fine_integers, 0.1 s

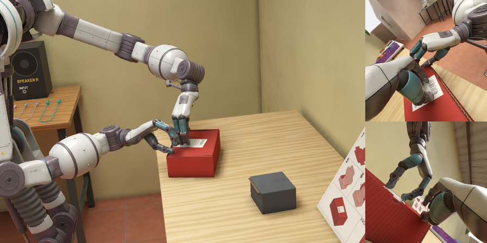R 571 -111 112, 76 -45 -47, 50 -7 86, 18, tips 22 39 153, 30 77 154, 6 77 154. L 613 -18 103, 7 -3 -100, 24 97 -1, 32, tips 26 -30 154, 30 -83 154, 5 -83 155. Base. Camera 747 -1778 823, -7 93 -35, 100 5 -8
57113,-11097,11211,17186,12136,5140,1768,2150,3905,15321,2997,7708,15418,589,7718,15417,61323,-1812,10304,3733,30499,-360,3169,2601,-3047,15431,2983,-8255,15420,546,-8256,15451,0,0,0

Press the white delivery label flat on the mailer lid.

57191,-11022,10516,17174,12140,5127,3420,2442,2259,15551,2995,7633,15429,591,7725,15414,63648,-2525,9800,3750,30506,-509,2620,2365,-3547,15294,2983,-8211,15405,548,-8260,15448,-11,-8,-4
